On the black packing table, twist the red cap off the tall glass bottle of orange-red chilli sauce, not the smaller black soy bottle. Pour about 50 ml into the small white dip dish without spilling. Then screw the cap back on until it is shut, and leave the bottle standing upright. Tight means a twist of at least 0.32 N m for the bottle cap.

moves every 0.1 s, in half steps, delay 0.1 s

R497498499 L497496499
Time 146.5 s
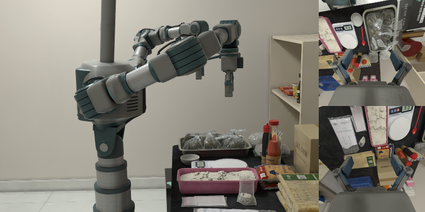C512 R557572599499600499520501598096e516530532 L543570707501600500521500598096e481528756

B499504506
B496512519
B494519529
B494519529
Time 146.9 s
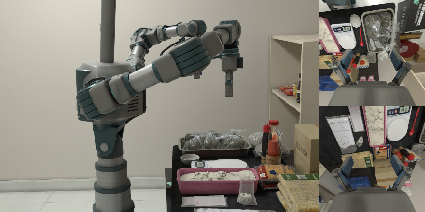C512 R558572605499600500516500599096e518530536 L539569712500600501517499599096e477528759

B496512517
hold
R500498483
hold
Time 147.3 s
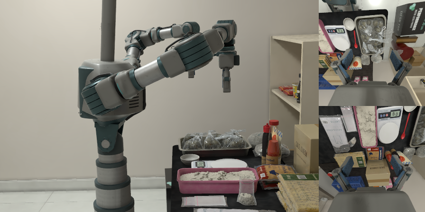C512 R558572619499600498512502599096e523530547 L535571725501600499513501599096e469529767

hold
hold
hold
hold
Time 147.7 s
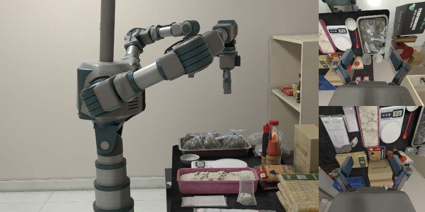C512 R558572614499600500512500599096e522530544 L535569720501600500513500599096e469527765

hold
hold
hold
L498496496
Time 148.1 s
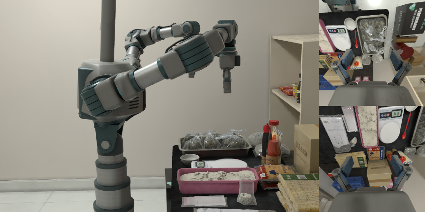C512 R558572617499600499512501599096e522530546 L535570723501600500513500599096e469528766

L500498500499502498500
L507502506497502497500
L512506513493504494500
L518510518493506492500
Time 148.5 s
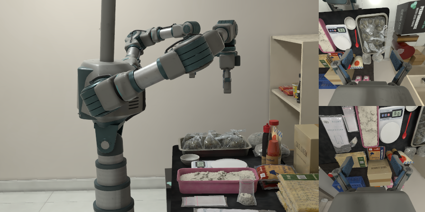C512 R558572616499600499512501599096e522530545 L537571723502600498514502599096e469530766

L525514520492508490500
L532518519491512489500e516564519
L537524517488514487500e525576518
L545530514488516487500e529578514
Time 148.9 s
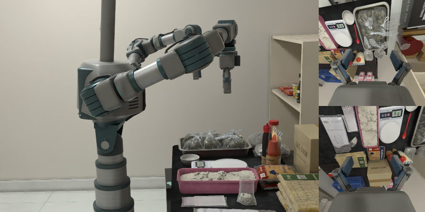C512 R558572616499600499512501599096e522530545 L543575728509599490522508597096e471541770

L552534507492520486500e542584509
L560538495494524485500e556590501
L570540480493528483500e568590492
L577542466495530483500e580588478
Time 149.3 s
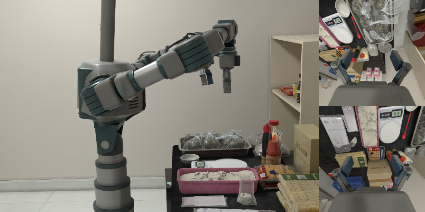C512 R558572616499600499512501599096e522530545 L556583729517597480539512591096e479559772

L585536448500534483500e590576467
L589528427505540481500e600564455
L592516408508544477500e606550442
L589506390512546478500e609532429
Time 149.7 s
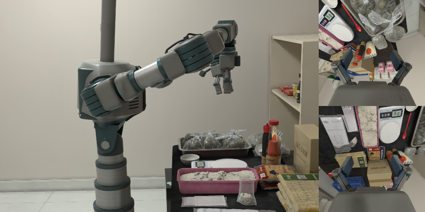C512 R558572616499600499512501599096e522530545 L576591717522594475564505576096e499576766

L582496372515546479500e611512418
L572486354517546482500e610492405
L554480346516542491500e602470400
L530482352513532501500e584450405
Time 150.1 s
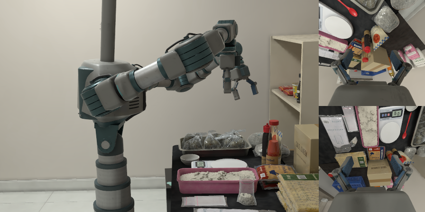C512 R558572616499600499512501599096e522530545 L594591688524594477587490549096e524579748

L510488371510520509500e565438415
L494490396509508516500e545434430
L489492420509500518500e536432434
L490490439509494518500e525434440
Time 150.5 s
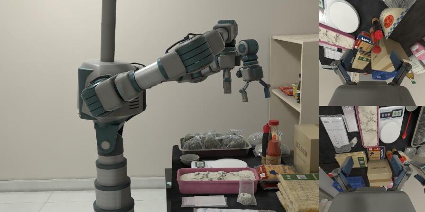C512 R558572616499600499512501599096e522530545 L597589662512598483593495536096e539565729

L492486454509490516500e516434448
L495482465510486513500e512438450
L496480476510484509500e505444455
L499476481510484504500e503444455
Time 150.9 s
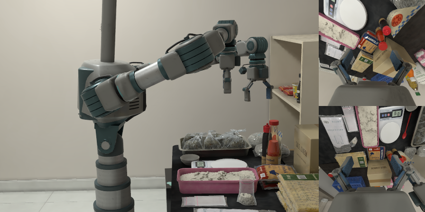C512 R558572616499600499512501599096e522530546 L596587652502600491590503544096e543551717

L501476487510484503500e499454461
L503476492507486501500e499462466
L503478497507488501500e497468471
L501480497504490500500e498474475
